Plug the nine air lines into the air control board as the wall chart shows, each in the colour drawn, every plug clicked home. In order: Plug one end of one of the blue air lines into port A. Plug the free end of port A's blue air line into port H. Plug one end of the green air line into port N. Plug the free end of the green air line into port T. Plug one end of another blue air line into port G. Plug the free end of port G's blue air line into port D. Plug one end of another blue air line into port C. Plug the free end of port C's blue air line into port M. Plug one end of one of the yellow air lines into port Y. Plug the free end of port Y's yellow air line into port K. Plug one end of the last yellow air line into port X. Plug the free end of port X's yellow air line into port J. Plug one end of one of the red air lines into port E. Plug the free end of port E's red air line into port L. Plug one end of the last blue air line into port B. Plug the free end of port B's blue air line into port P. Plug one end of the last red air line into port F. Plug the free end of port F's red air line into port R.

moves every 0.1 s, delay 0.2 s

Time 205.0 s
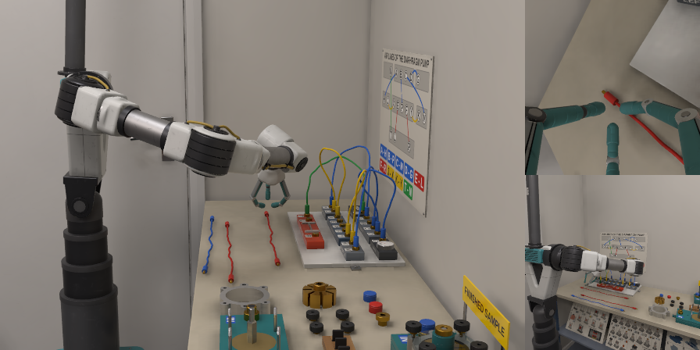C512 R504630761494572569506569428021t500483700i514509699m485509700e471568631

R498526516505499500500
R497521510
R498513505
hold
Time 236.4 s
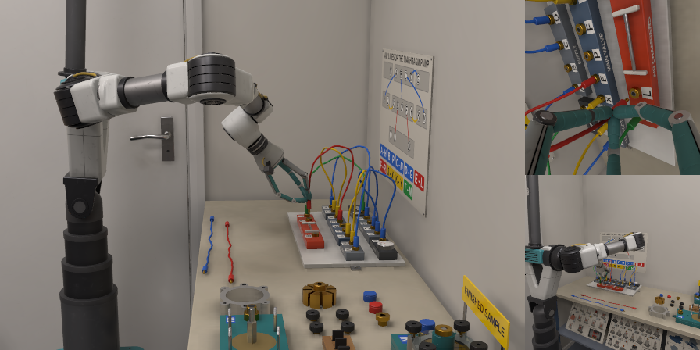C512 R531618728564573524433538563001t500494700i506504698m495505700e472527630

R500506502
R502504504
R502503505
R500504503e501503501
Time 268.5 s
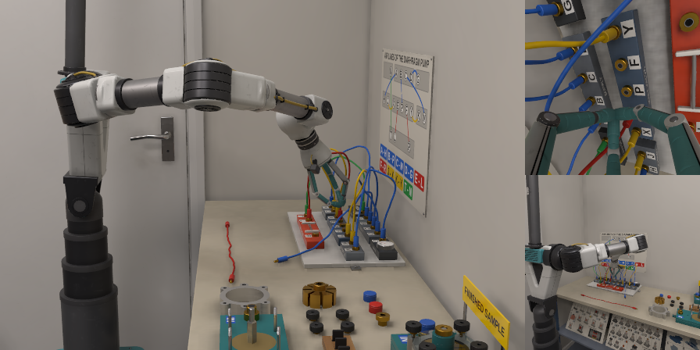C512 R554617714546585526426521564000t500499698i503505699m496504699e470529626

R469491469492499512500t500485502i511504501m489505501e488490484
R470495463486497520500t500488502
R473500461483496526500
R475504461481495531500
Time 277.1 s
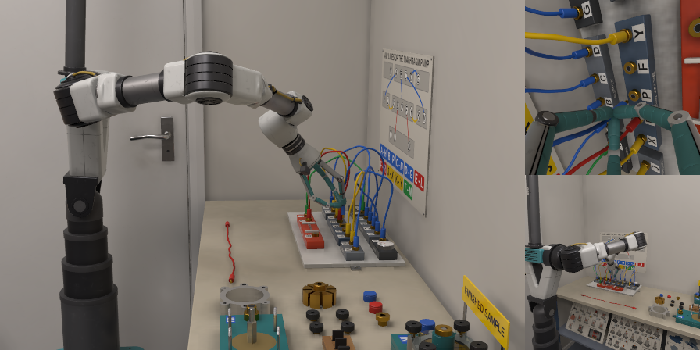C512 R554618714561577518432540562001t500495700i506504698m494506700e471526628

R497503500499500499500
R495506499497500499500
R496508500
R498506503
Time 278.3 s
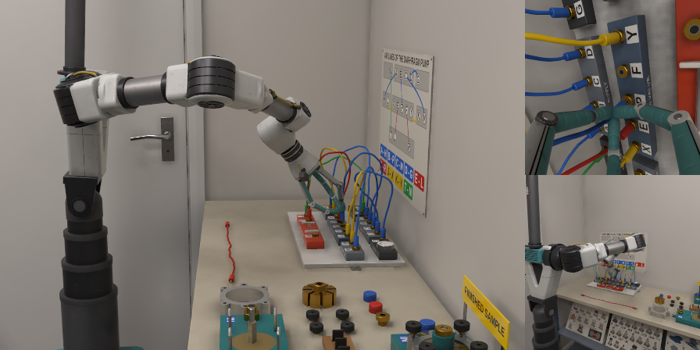C512 R553622714562577516433542561001t500495700i506504698m494506700e472528630

hold
R502502499498500507500
R504502500496499515500
R506501500495499520500
R507501501495498523500e511504521
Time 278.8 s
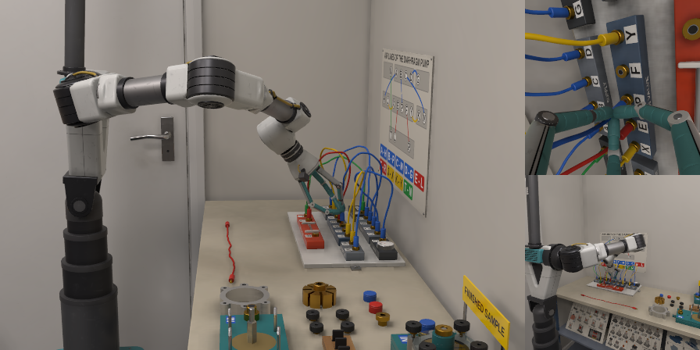C512 R554622714559579516431540560001t500495700i506504698m494506700e473528631

R506500502495498523500
R506501502495498523500t500509497i495497498m512491495
R506502502495498523500t500510496i494496497m514491494
R506502502495498522500t500511496i493495497m515490493
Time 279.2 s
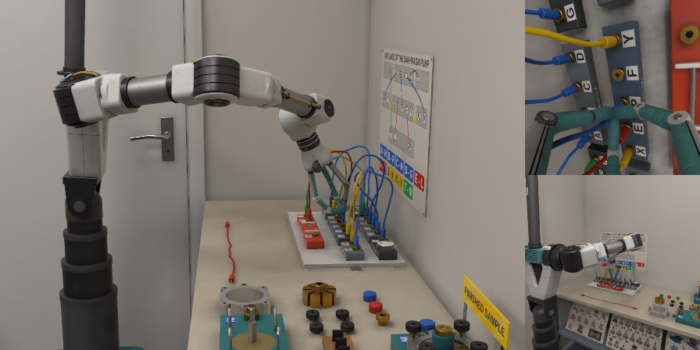C512 R555622714538592511422525557000t500495700i505503697m493505700e477529639

R503503502497498516500t500512496i492495497m516489493
Rt500513495i491494496m518488492
R498503500499499504500t500514494i490493495m519488491
Rt500515494i489493495m520487490
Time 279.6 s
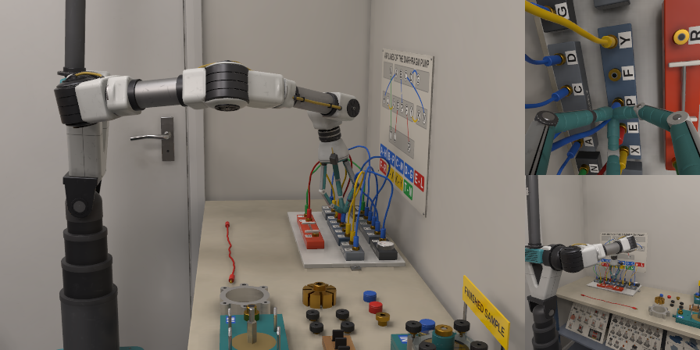C512 R556622714516598508417509555000t500496699i504503697m493505700e481532648

Rt500516493i488492494m522486489
Rt500517493i487491494m523485489
Rt500518493i486490493m524485488
R497505500t500519492i485489492m526484487
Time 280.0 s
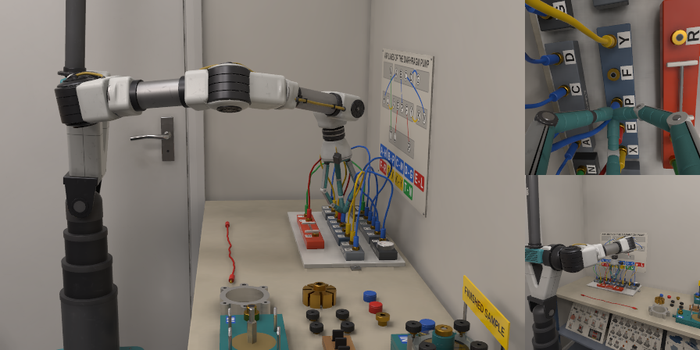C512 R556622714515599508416508554000t500496699i503503696m494505700e481533649

R496509500t500520491i484489491m527483486
R496512500t500521491i483488491m528483485
R496514500t500522490i482487490m529482484
R497515500t500522491i483488491m528482485
R497516500t500523490m529482484
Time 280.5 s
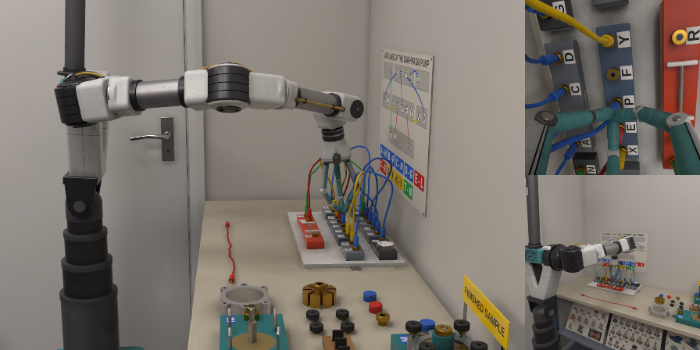C512 R556623714516598508417509554000t500496699i501503696m494505700e481533649

R497511500t500523490i481486490m530481484
R497509500t500524490i480485489m532480483
R498505500t500525489i479485488m533480482
R498501500t500526488i478484487m534479481
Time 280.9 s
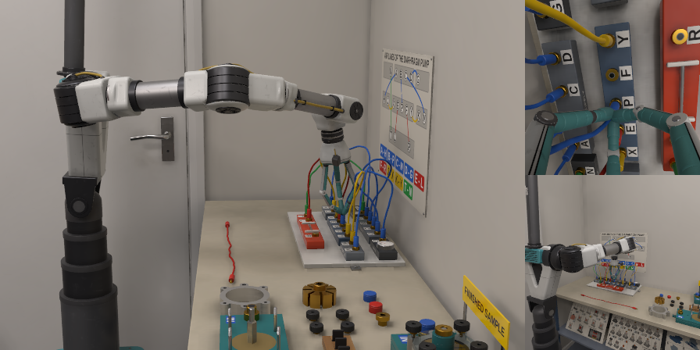C512 R555624714516598508417509554000t500496698i501503696m494505700e481533649

R498498500i479485488m533479482
R498497500t500520491i485488492m527483486
Rt500515495i492492496m520487491
Rt500514495i492493497m519488492
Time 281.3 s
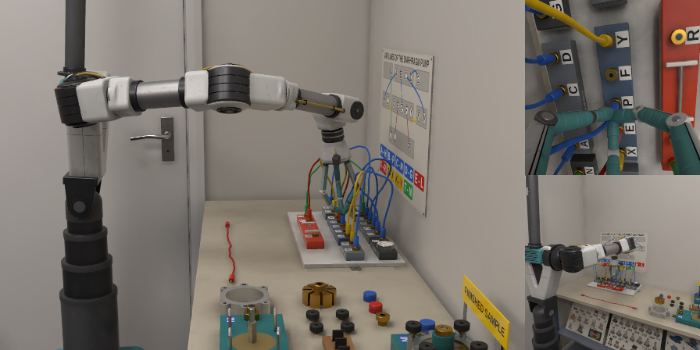C512 R555623714514599507416508554000t500496698i501503696m494505699e481533649

Rt500515494i491492495m520487490
Rt500517493i489491494m522486489
Rt500518493i488490494m523485489
Ri488490494
hold
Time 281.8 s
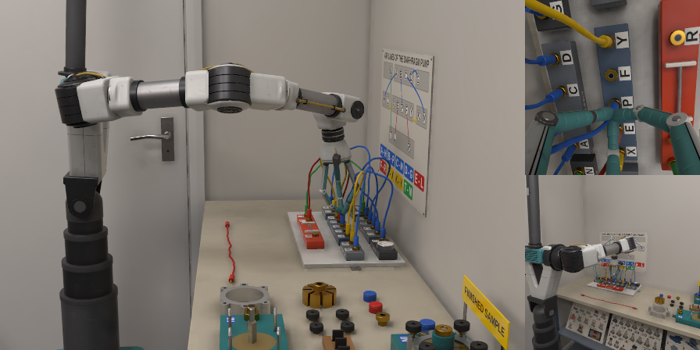C512 R555623714514599507416508554000t500496699i501504696m494505700e481533649

Rt500511494i493493496m517489491
R499500501t500498498i504499500m503497496
Rt500488500i512504503m493503499
R498499500t500487501i512505503m491505500
R493495498t500488502m492505501
R486491494t500497501i503502501m496502501
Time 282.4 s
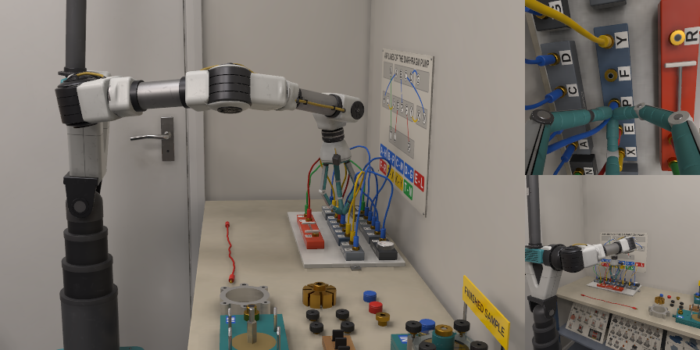C512 R555623714514599507416508554010t500488698i509506698m490506699e481533649

R476487491
R467483489t500502500m501499500
R457479491501496500500
R450476493502491500500e481482463
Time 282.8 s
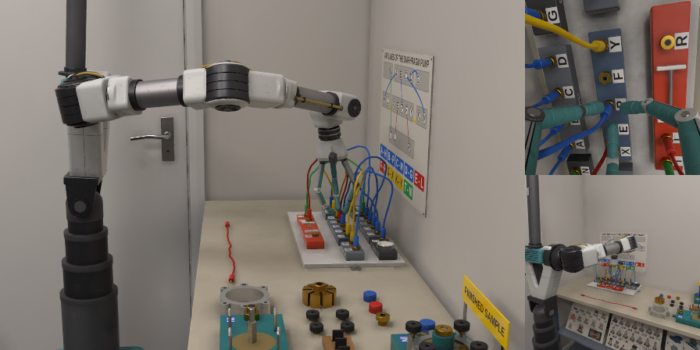C512 R550621712515599507416508554023t500482700i515509699m484509700e478529642

R451476495503481500500
R456479497504471500500
R461487501506465499500
R462495505507462498500
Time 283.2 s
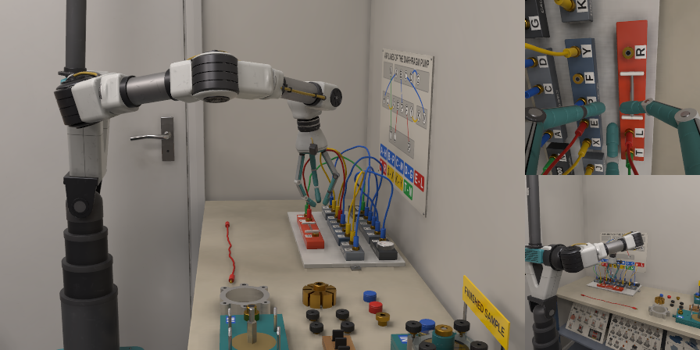C512 R535613710514598512410508543021t500483700i515509699m485509700e471524629

R462501508507462496500
R461504511508462494500
R461506512508462493500
R461508513509463492500
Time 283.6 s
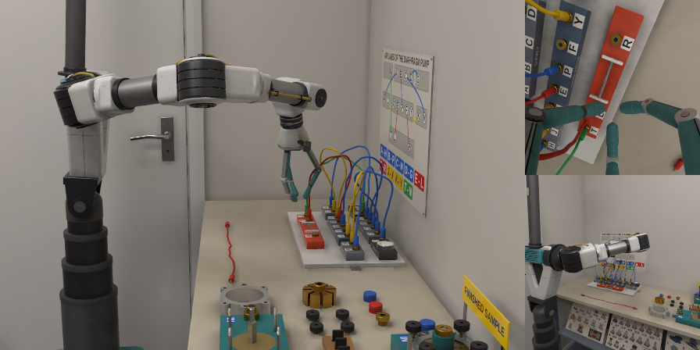C512 R522612712510597524400510501021t500483700i515509699m485509700e466529619

R460509513509463491500e484520477
R460509513509464489500e484519479
R460509513510464488500e483520479
R461510513510464487500
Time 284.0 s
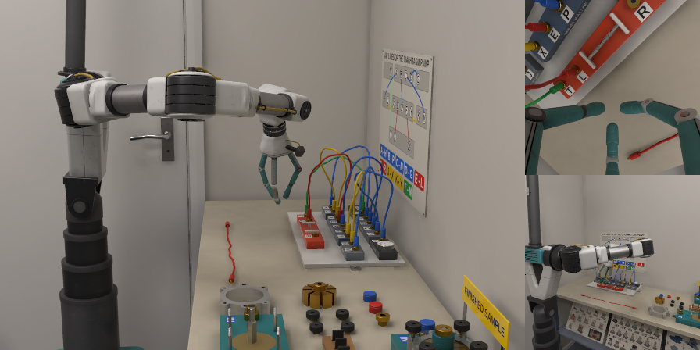C512 R508615717506593537411521460021t500483700i515509699m485509700e461536612

R461511512511465486500
R462512512511466485500
R462514512511466483500
R463516512512467482500
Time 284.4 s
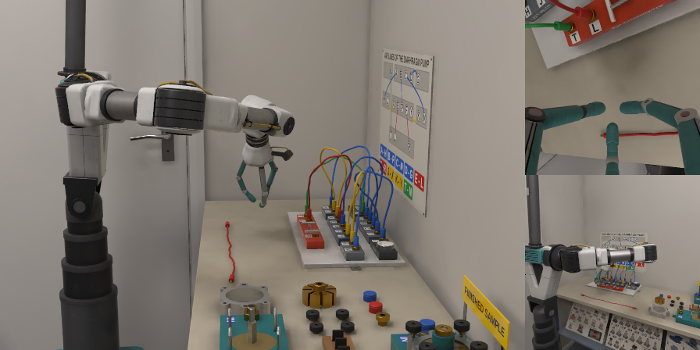C512 R495618721502587549438540432021t500483700i515509699m485509700e456543606

R465519511512469482500
R468520510511471482500
R472518509510475484500
R477515508509480486500e486516491
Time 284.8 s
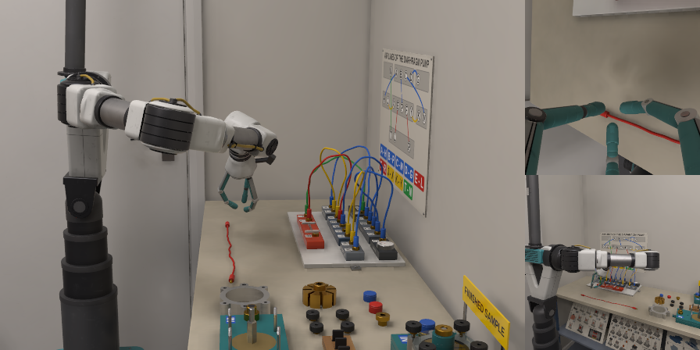C512 R483623726498580560477558422021t500483700i515509699m485509700e450551601

R484510506506487491500
R491505504503493495500
hold
hold
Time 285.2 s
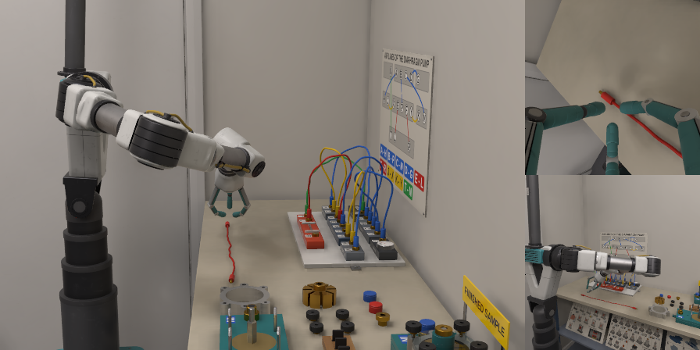C512 R476628728495574567503567426021t500483700i515509699m485509700e447555599

R499499501
hold
R499503505501500500500
R498511514504500500500
R497520522507500500500
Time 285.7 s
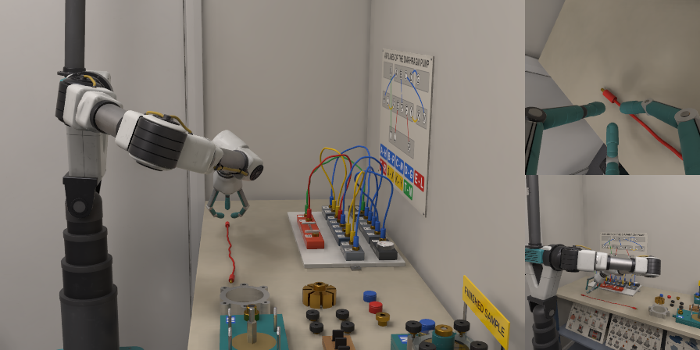C512 R476628729495574567505567426021t500483700i515509699m485509700e447556600

R497526525508500500500
R497527521507500500500
R497524515
R498518508
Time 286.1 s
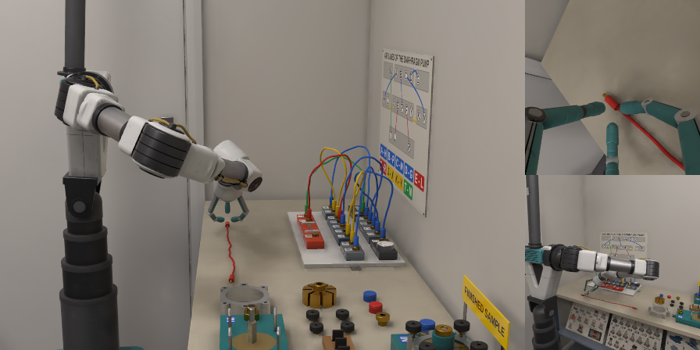C512 R475635735495569572505572431021t500483700i515509699m485509700e450563603

R498511504
hold
Ri501504501m499504501
hold
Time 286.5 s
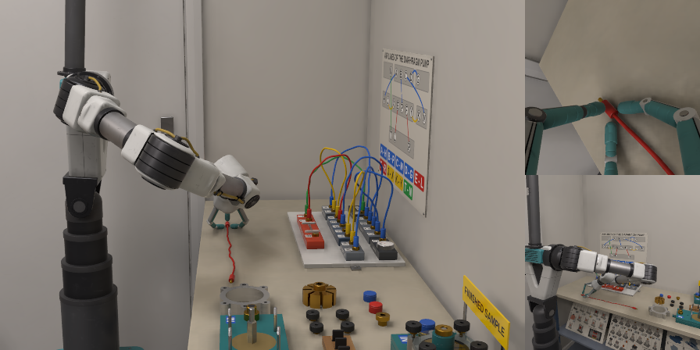C512 R475640738495567574505574433018t500483700i514505698m486505699e450566604

Ri502506502m499507502
Ri492500502m508500502
Ri488501502m512501502
Ri487503502m514504502
Ri487505501m514506501
